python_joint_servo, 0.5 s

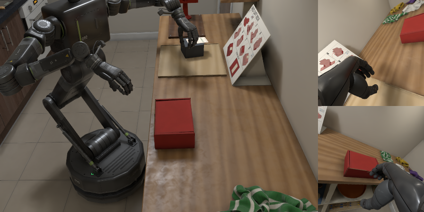R joints 67 65 -60 128 49 -65 59, 472 -210 1023, 22 17 -96, 96 12 24, 70, tips 15 4 124, 21 89 125, 4 89 125, -12 90 122, -28 92 108. L joints 67 73 -57 120 66 -59 41, 476 271 1025, 13 -16 -98, -97 17 -16, 27, tips 15 -26 125, 21 -68 125, 4 -68 126, -12 -68 122, -27 -71 109. Torso joints 299. Base. Camera 1317 -1007 1746, -52 63 -58, 80 60 -5
right.servo_j([1.165, 1.141, -1.043, 2.233, 0.854, -1.136, 1.028])
right.gripper.move(0.070)
right.move_thumb(0.015, 0.004, 0.124)
right.move_index(0.021, 0.089, 0.125)
right.move_middle(0.004, 0.089, 0.125)
right.move_ring(-0.012, 0.090, 0.122)
right.move_little(-0.028, 0.092, 0.108)
left.servo_j([1.165, 1.275, -1.000, 2.098, 1.149, -1.030, 0.719])
left.gripper.move(0.027)
left.move_thumb(0.015, -0.026, 0.125)
left.move_index(0.021, -0.068, 0.125)
left.move_middle(0.004, -0.068, 0.126)
left.move_ring(-0.012, -0.068, 0.122)
left.move_little(-0.027, -0.071, 0.109)
torso.move(0.299)
base.move(0.000, 0.000, 0.000)

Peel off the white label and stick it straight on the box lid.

right.move_index(0.021, 0.088, 0.125)
right.move_middle(0.004, 0.089, 0.126)
left.servo_j([1.252, 1.296, -0.962, 1.772, 1.427, -1.424, 0.724])
left.gripper.move(0.028)
